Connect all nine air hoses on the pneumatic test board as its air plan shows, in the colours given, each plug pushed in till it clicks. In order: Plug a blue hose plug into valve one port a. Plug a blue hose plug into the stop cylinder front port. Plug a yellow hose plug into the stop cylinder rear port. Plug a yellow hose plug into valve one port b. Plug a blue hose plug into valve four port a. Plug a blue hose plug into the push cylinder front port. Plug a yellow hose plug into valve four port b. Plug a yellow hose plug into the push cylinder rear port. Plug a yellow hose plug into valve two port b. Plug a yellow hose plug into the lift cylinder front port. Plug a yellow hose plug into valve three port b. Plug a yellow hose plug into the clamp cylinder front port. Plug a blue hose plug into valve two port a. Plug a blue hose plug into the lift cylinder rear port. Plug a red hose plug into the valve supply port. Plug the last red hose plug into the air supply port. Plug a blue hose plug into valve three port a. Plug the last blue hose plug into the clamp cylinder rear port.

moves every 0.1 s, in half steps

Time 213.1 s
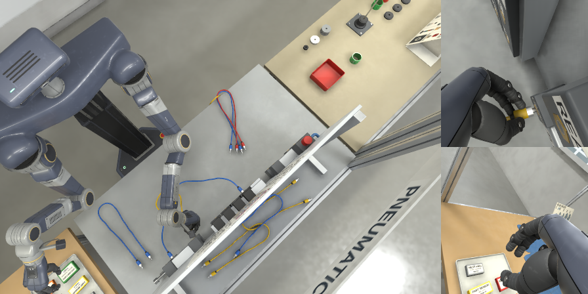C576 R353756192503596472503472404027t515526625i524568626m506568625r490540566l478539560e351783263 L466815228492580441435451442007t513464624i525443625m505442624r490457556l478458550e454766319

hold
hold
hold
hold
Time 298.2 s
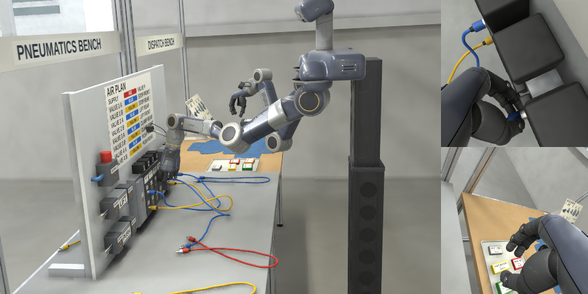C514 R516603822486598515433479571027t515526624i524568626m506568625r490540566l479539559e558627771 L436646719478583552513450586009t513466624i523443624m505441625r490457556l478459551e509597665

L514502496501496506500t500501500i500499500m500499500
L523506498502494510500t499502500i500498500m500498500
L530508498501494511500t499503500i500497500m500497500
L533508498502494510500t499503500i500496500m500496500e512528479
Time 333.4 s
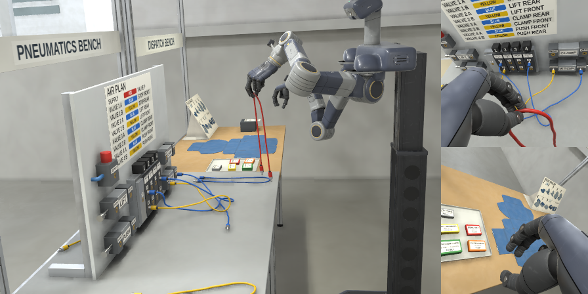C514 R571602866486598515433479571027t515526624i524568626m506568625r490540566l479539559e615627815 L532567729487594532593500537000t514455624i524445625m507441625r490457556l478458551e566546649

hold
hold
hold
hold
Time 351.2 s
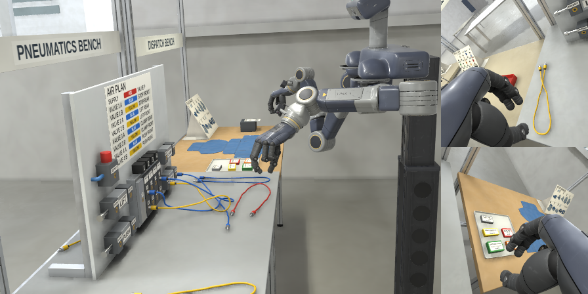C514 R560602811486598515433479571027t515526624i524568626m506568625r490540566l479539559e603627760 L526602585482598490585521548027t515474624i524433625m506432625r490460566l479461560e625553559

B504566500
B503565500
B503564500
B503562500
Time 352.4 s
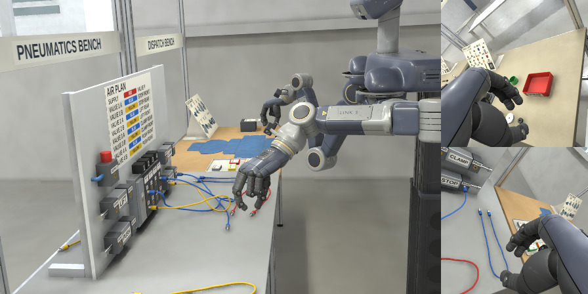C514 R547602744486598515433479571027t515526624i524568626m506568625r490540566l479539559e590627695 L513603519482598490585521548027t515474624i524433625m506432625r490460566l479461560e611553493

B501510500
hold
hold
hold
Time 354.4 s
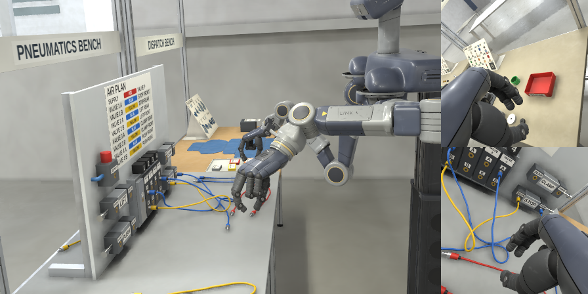C514 R522630708487599499409488539027t515526624i524568626m506568625r490540566l479539559e603635676 L512602517482598490585521548027t515474624i524433625m506432625r490460566l479461560e611553491

R450556431494476498500
R450556431494474498500
R452556432493474496500
R452556432493476496500
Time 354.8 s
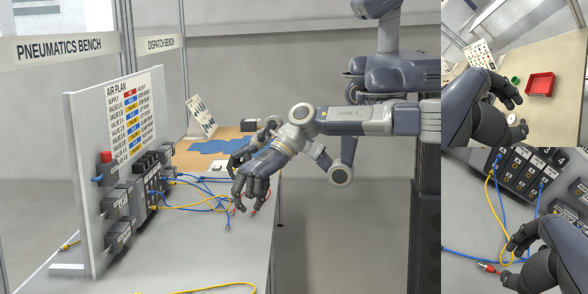C514 R510642692491599492403493522027t515526624i524568626m506568625r490540566l479539559e603636674 L512602517482598490585521548027t515474624i524433625m506432625r490460566l479461560e611553491

R450556431495476496500
R450554431497476497500
R454550437494478498500
R460542447495480496500
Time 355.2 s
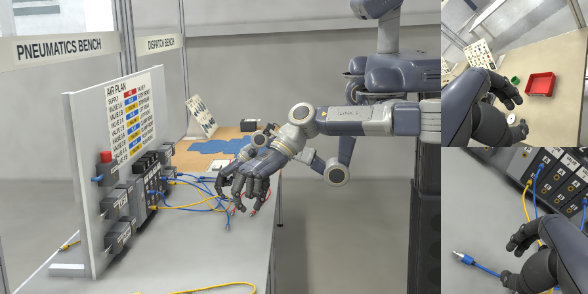C514 R501653679495599488400496506027t515526624i524568626m506568625r490540566l479539559e598635674 L512602517482598490585521548027t515474624i524433625m506432625r490460566l479461560e611553491

R478524470498488499500
R495506491
hold
hold
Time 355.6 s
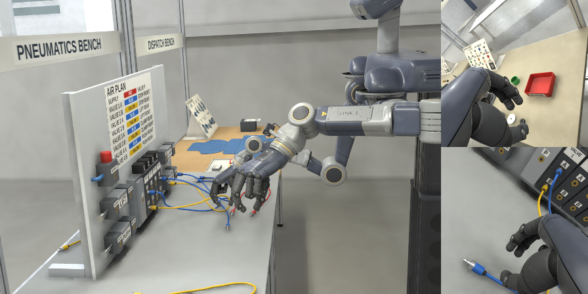C514 R497658673498599486400497499027t515526624i524568626m506568625r490540566l479539559e596634674 L512602517482598490585521548027t515474624i524433625m506432625r490460566l479461560e611553491

R507530482499502502500
R509562464500506500500
R509574464
R506566477
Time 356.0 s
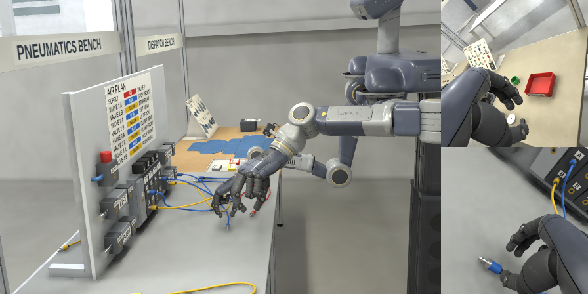C514 R498669667498599486400498501027t515526624i524568626m506568625r490540566l479539559e601635672 L512602517482598490585521548027t515474624i524433625m506432625r490460566l479461560e611553491

R506550489499502502500
R504532498
R503516503
hold
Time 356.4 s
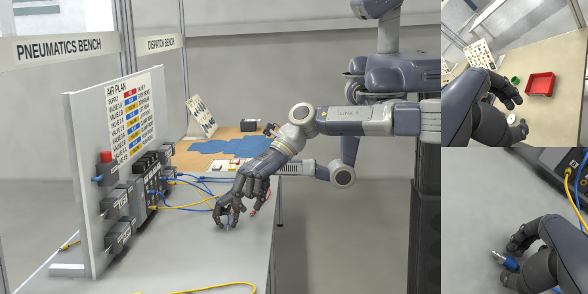C514 R498676665497599486400497502027t515526624i524568626m506567625r490540566l479539559e603636672 L512602517482598490585521548027t515474624i524433625m506432625r490460566l479461560e611553491

hold
Rt500505500i500494500m500495500
hold
Rt500505500i500494500m500495500
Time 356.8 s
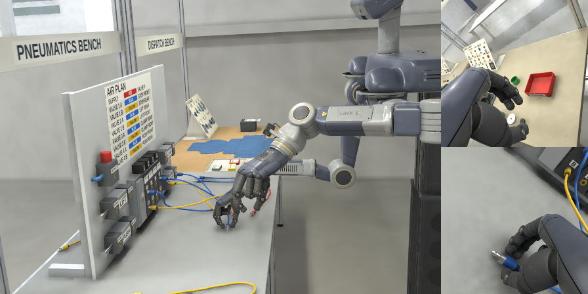C514 R498676665497599486400497502020t515529625i524564626m506564625r490540566l479539559e603636672 L512602516482598490585521548027t515474624i524433625m506432625r490460566l479461560e611553491

Rt500505500i500494500m500495500
Rt500505500i500494500m500495500
Rt500505500i500494500m500495500
Rt500500499i500499499m500495500
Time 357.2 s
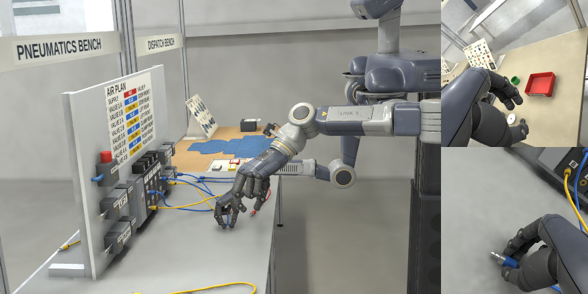C514 R498676665497599486400497502012t515532625i524558626m506559625r490540566l479539559e603636672 L512602517482598490585521548027t515474624i524433625m506432625r490460566l479461560e611553491

R502494504t500506498i499496498m500498499
R504480508t501516495i498492497m499494497r500501498l500500498
R503456513t503526491i498488496m499491495r500500497l501500497
R502434517t503528489i497486495m499489494
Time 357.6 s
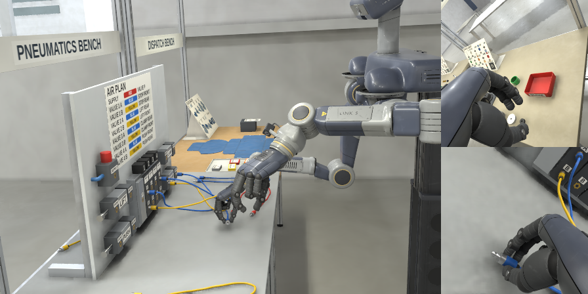C514 R498672666497599486400497502010t515533624i524558626m506558625r490540564l478539558e602636672 L512603517482598490585521548027t515474624i524433625m506432625r490460566l479461560e611553491

R503440515t503526490r500500497l501501497
R504470508r500500497
Rl501501498
R502498501r500500497l500500498
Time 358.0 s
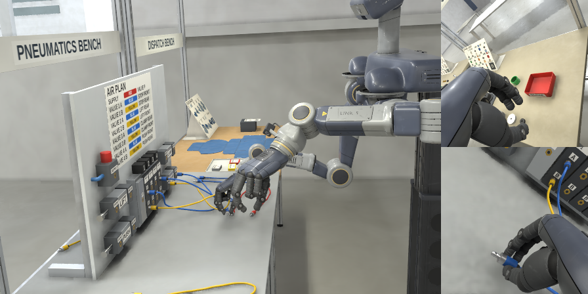C514 R498664668497599486400497502009t515533624i523557626m506558625r490540561l479540555e601635673 L512602517482598490585521548027t515474624i524433625m506432625r490460566l479461560e611553491

hold
R515498494500504497500r500501497l500500498
R538496482498510496500
R558492473498514493500
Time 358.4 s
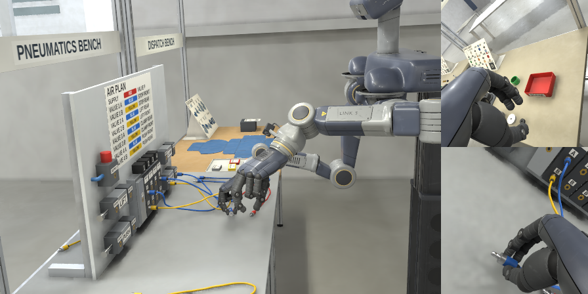C514 R503664665498599485400499507009t514533624i523557626m506558625r490541558l479540552e604636672 L512603517482598490585521548027t515474624i524433625m506432625r490460566l479461560e611553491

R566488469496518492500r500501498l500501499
R565480471495520491500
R563468476493520489500
R555454483493518489500r499502499l500501499
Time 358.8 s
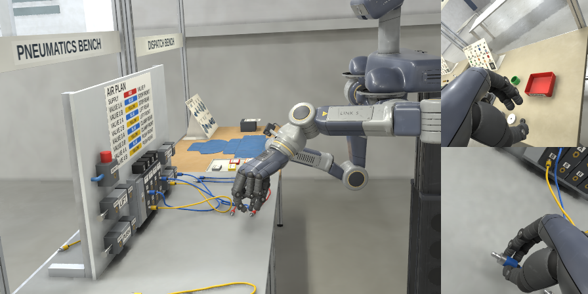C514 R517658659503598481403507522009t514533624i523557626m506558625r490541556l478541552e613637670 L512602516482598490585521548027t515474624i524433625m506432625r490460566l479461560e611553491

R546444488495518491500
R539436493495518491500
R537432496495518491500
R533434498495516491500
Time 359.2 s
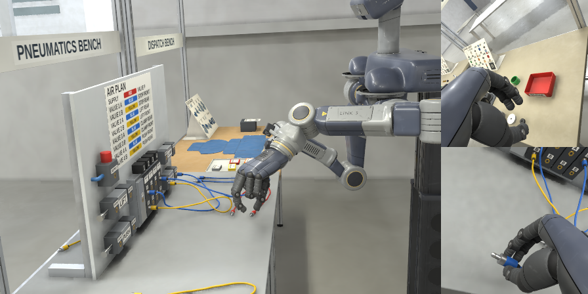C514 R526644657506597477407514535009t514533624i523557625m506558625r490543556l478542551e611637670 L512602517482598490585521548027t515474624i524433625m506432625r490460566l479461560e611553491

R530440498495514493500
R521458499497510495500
R510480500
R503494503498500499500
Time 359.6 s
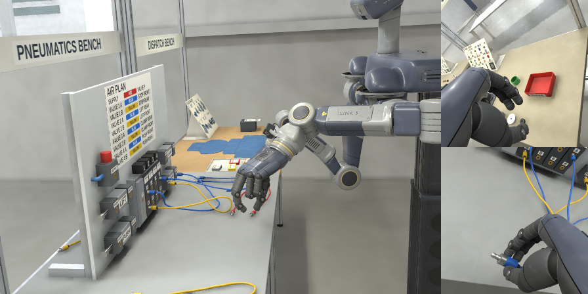C514 R529637657507596475410517540009t513534624i523557625m506558625r490543556l478542551e606636670 L512602517482598490585521548027t515474624i524433625m506432625r490460566l479461560e611553491

Rt506526490
hold
hold
hold
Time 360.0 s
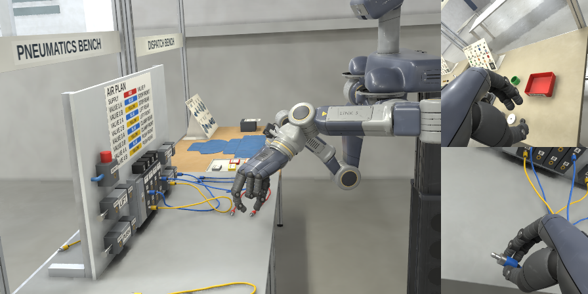C514 R529637657507596474410517539009t514533624i523557626m506558625r490543556l478542551e606636670 L512602517482598490585521548027t515474624i524433625m506432625r490460566l479461560e611553491

R502500501
hold
R502500501
hold
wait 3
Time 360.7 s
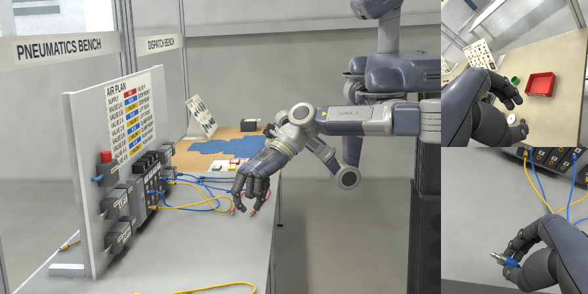C514 R529637657507596474410517539009t514533624i523557626m506558625r490543556l478542551e606636670 L512602517482598490585521548027t515474624i524433625m506432625r490460566l479461560e611553491

hold
hold
hold
hold
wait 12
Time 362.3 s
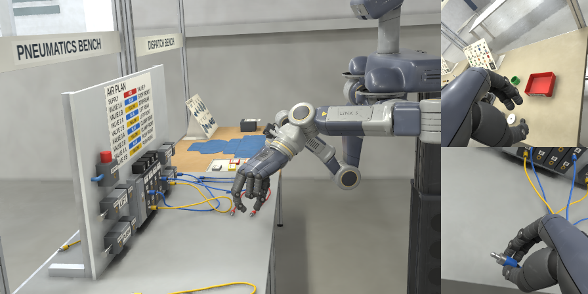C514 R529637657507596474410517539009t515533624i523557626m506558625r490543556l478542551e606636670 L512602517482598490585521548027t515474624i524433625m506432625r490460566l479461560e611553491

Rt504519493i499491497m500491496
hold
hold
Rt503519494
hold
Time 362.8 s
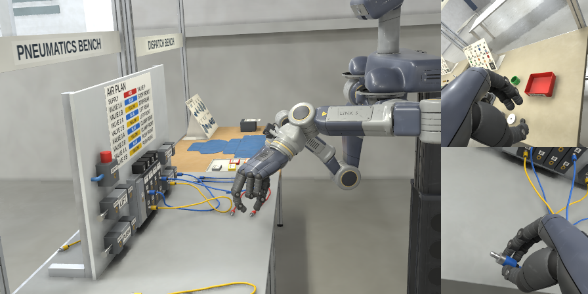C514 R529637657507596474410517539009t516533624i524557626m507558625r490543556l478542551e606636670 L512602517482598490585521548027t515474624i524433625m506432625r490460566l479461560e611553491

hold
hold
hold
hold
hold
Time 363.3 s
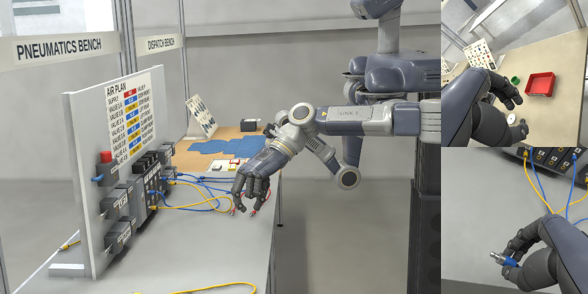C514 R529637657507596474410517539009t516533625i524557626m507558625r490543556l478542551e606636670 L512602517482598490585521548027t515474624i524433625m506432625r490460566l479461560e611553491

hold
hold
hold
hold
hold
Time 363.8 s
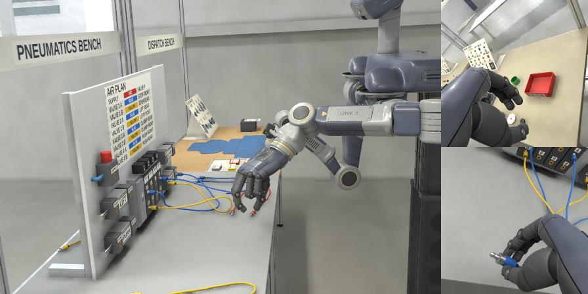C514 R529637657507596474410517539009t516533625i524557626m507558625r490543556l478542551e606636670 L512602517482598490585521548027t515474624i524433625m506432625r490460566l479461560e611553491

hold
hold
hold
B502501501
